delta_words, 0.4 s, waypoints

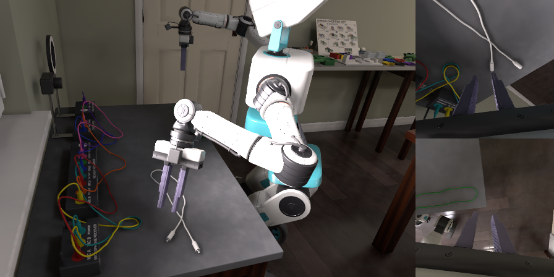R -87 447 1585, 0 100 1, -5 -1 100, 30. L -55 565 651, -14 91 -39, 95 1 -31, 30. Base. Camera 1370, 4 47 88, 100 -9 0

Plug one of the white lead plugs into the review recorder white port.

R down 1 L right 16 down 26 near 22 tipnear 3 cw 7 tipleft 1 B500500500
